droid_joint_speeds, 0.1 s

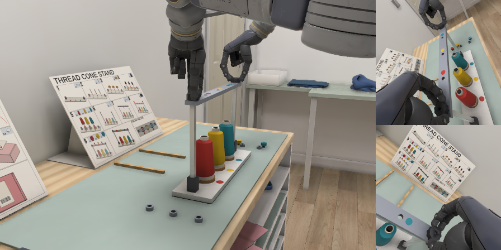R joints 26 101 -88 118 63 -90 95, 424 -47 250, 0 0 -100, 100 -5 0, 20, tips 15 29 124, 24 63 125, 7 64 125, -10 42 56, -22 42 51. L joints 78 86 -79 101 115 -75 -46, 420 267 250, 0 0 -100, -38 93 0, 20, tips 15 -28 124, 24 -62 126, 7 -65 125, -10 -43 56, -22 -41 51. Torso joints 621. Base. Camera 117 961 372, 40 -88 -25, -91 -42 0

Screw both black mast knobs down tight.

[-0.82, 0.48, -0.51, -0.72, 0.94, -0.63, 1.86, 0.95, 0.000, 0.000, 0.000, 0.000, 0.000, 0.000, 0.000, 0.000, 0.000, 0.000, 0.000, 0.000, 0.000, 0.000, 0.000, -0.75, 0.02, 0.03, -0.87, 0.38, -1.18, -1.79, 0.95, 0.000, 0.000, 0.000, 0.000, 0.000, 0.000, 0.000, 0.000, 0.000, 0.000, 0.000, 0.000, 0.000, 0.000, 0.000, 0.006, 0.000, 0.000, 0.00]
